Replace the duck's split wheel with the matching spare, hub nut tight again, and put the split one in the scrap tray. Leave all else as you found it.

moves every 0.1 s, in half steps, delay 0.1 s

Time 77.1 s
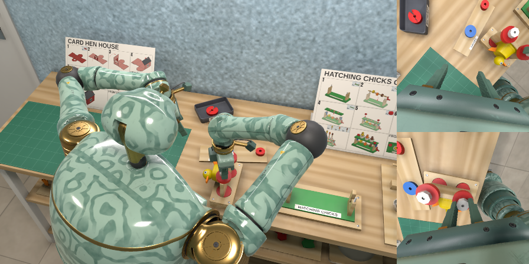C546 R505746440500600500513500401025e552657395 L471733484531595507522500402068e383683492

hold
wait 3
R501498497
hold
L499498498
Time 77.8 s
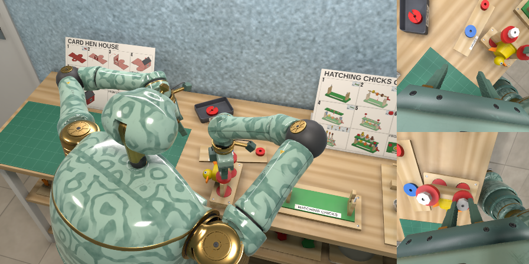C546 R506746440500600500512500401025e552657395 L471733484531595507522500402068e383683492

hold
hold
R499498498500500500513
hold
hold
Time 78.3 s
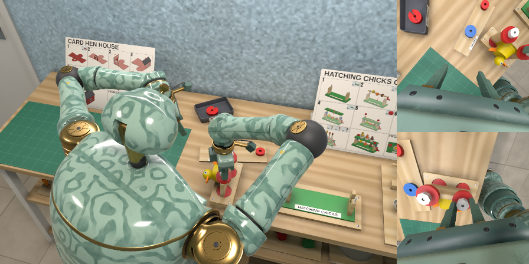C546 R505746440500600500512500401038e552657395 L471733484531595507522500402068e383683492

hold
R500500500500484500500
R500500500500454500500
R500498500500426500500
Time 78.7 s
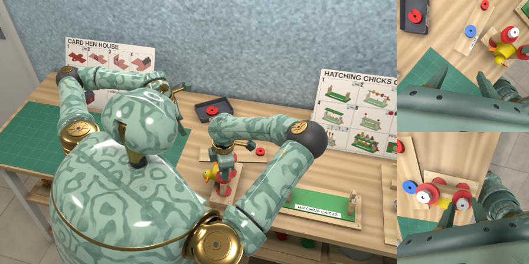C546 R505746440500600500528500404038e553658395 L471733484531595507522500402068e383683492

R499498498500404500500
R501500497500394500500
R502500499500390500500
R500500500500388500500
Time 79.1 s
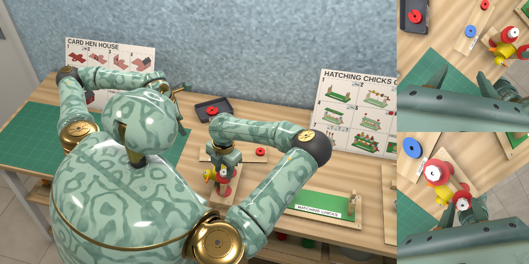C546 R506746440500600500587500450038e556666394 L471733484531595507522500402068e383683492

R500500500502390499500
R500500500502390499500
R499500498500390500500e511542498
R499500498500390500500
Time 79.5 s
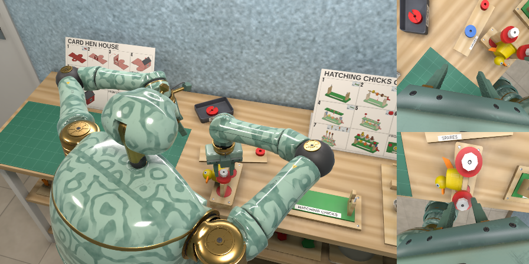C546 R505746440500600500595500531038e559674393 L471733484531595507522500402068e383683492

R500500500499390498500
R500498500501388497500
R498498497500388500500
R499500498500390500500
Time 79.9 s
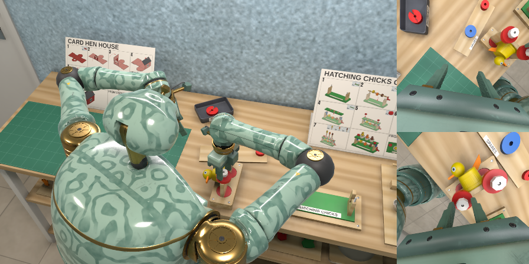C546 R505746440500600500541500591038e560682392 L471733484531595507522500402068e383683492

R500500500500390500500e500542496
R500500500500390500500
R499500498500390500500
R501500497502388499500
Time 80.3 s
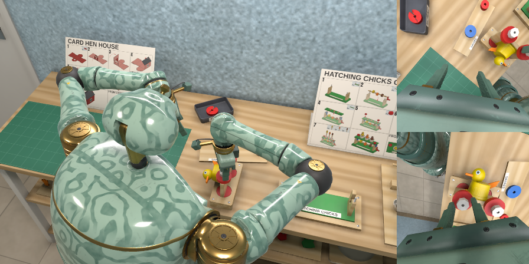C546 R505746440499600500470500595038e560688392 L471733484531595507522500402068e383683492

R500500500502388499500
R500500500500390500500e494538499
R500500500500390500500
R500500500502398499500
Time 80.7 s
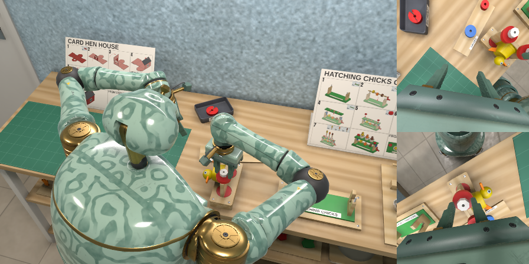C546 R506746440499600500405499532038e559698391 L471733484531595507522500402068e383683492

R499498498502414499500
R499498498500442500500e492522498
R499500498500474500500
hold
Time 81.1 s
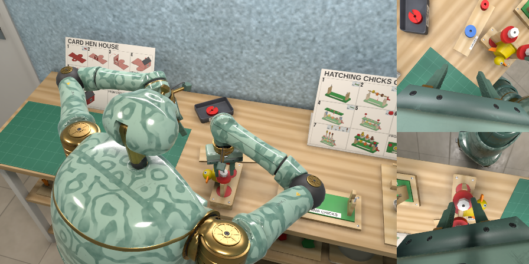C546 R505746440499600500401499487038e558702390 L471733484531595507522500402068e383683492

R500500500
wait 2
R497498499
R496498500500500500462
hold
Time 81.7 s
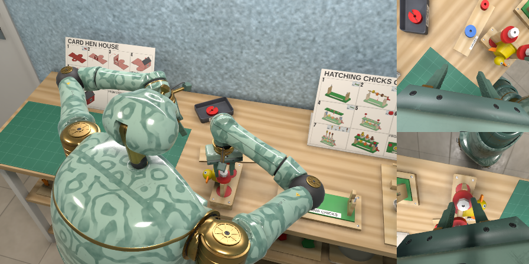C546 R505746440499600500401499488037e557702391 L471733484531595507522500402068e383683492

hold
hold
R500500500500516500500
R500500500500544500500
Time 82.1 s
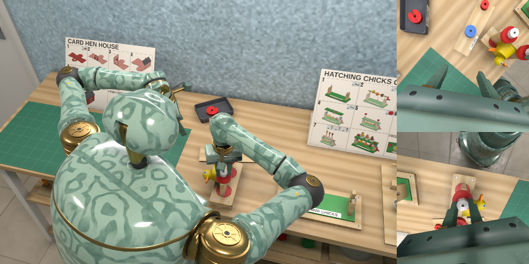C546 R505746440500600500400500492025e558702391 L471733484531595507522500402068e383683492

R500500500500574500500
R500500500500596500500
R499500498500606500500e507468503
R499500498500610500500
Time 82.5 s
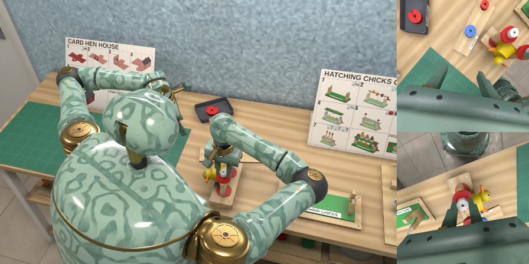C546 R505746440500600501417499555025e559695391 L471733484531595507522500402068e383683492

R499500498498610501500
R499500498498610501500
R499500498498612501500e501468504
R499500498498612501500
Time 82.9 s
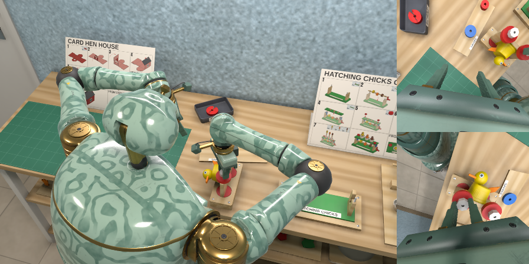C546 R505746440500600500485500599025e560687392 L471733484531595507522500402068e383683492

R497500499498610501500
R497500499498610501500
R497500499499610503500e498470504
R497500499501610502500
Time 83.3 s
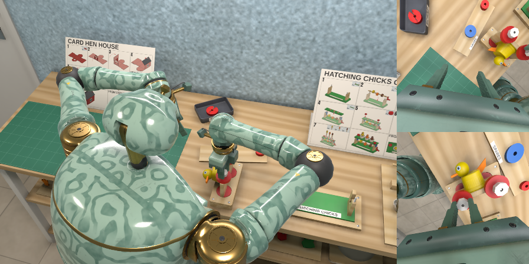C546 R505746440501600500563500578025e559679393 L471733484531595507522500402068e383683492

R497498499501612502500
R497498499499612503500
R497498499501610502500
R497498499501610502500e492472503
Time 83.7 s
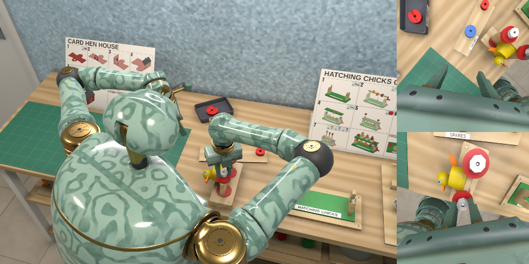C546 R505746440501600500600499505025e558671394 L471733484531595507522500402068e383683492

R497498499501610502500
R497498499501610502500
R497498499501612502500
R497498499501610502500
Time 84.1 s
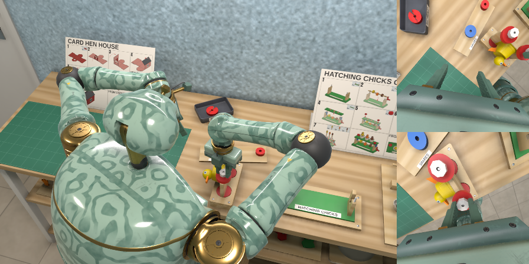C546 R505746440501600499571499429025e555663395 L471733484531595507522500402068e383683492

R499500498501600502500
R499500498501586502500
R499498498501560502500
R497498499501528502500
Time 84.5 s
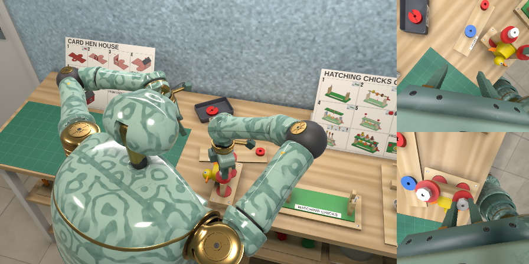C546 R505746440500600500515500401025e552657396 L471733484531595507522500402068e383683492

hold
hold
R497498499501498502513
hold
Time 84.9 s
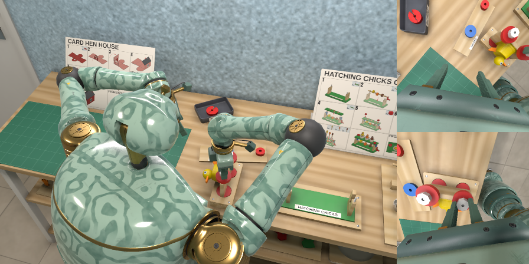C546 R505746440500600500512500401030e551656396 L471733484531595507522500402068e383683492

hold
R502500499500500500500
R502500499500496500500
R500500500500470500500
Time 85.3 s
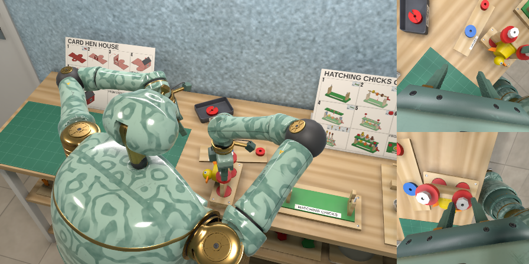C546 R505746440500600500514500401038e551656396 L471733484531595507522500402068e383683492

R500500500500440500500
R500500500502414499500
R500498500502398499500
R499500498500392500500
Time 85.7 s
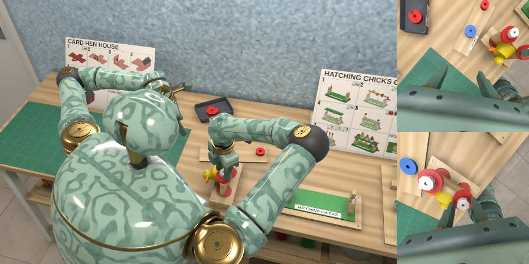C546 R505746440500600500567500426038e555662395 L471733484531595507522500402068e383683492

R501500497500390500500
R502500499500390500500e516544495
R500500500499390498500
R500500500499388498500
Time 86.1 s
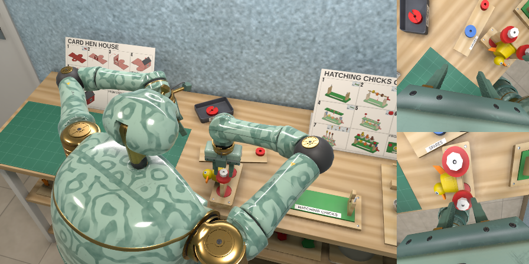C546 R505746440500600500600500499038e558671394 L471733484531595507522500402068e383683492

R499500498500388500500
R499500498500390500500
R500500500502390499500
R500500500502390499500e506540494
